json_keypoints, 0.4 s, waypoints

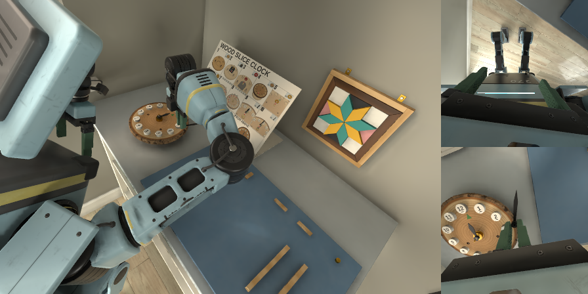R 561 -180 106, 0 0 -100, -49 -87 0, 12. L 284 -26 176, -38 1 -93, -22 -97 8, 110. Base. Camera 62 -487 624, 66 20 -73, 41 -91 12
{"right": {"points": [561.2, -179.6, 226.2, 569.1, -165.7, 106.2, 553.2, -194.0, 106.2]}, "left": {"points": [329.7, -27.2, 287.5, 270.3, -89.0, 181.4, 298.3, 37.5, 171.5]}, "base": [0.0, 0.0, 0.000]}

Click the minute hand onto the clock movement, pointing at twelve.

{"right": {"points": [584.9, -77.1, 224.0, 587.3, -67.1, 104.0, 582.4, -86.9, 104.0]}, "left": {"points": [329.7, -27.0, 287.1, 270.3, -88.9, 181.0, 298.3, 37.6, 171.1]}, "base": [-0.1, -0.1, 0.000]}
